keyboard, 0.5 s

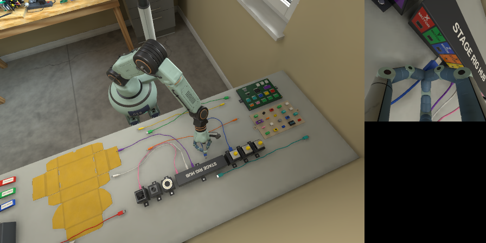R 81 973 286, 13 82 -55, -78 -26 -57, 1, tips 0 -9 133, 6 3 130, -7 6 133. Base. Camera 1019, -4 90 44, 100 4 0

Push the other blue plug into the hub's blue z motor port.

> d3 f3 s4 q1 x1 thumb 0 3 -3 index -3 -2 -2 middle 3 -2 -3
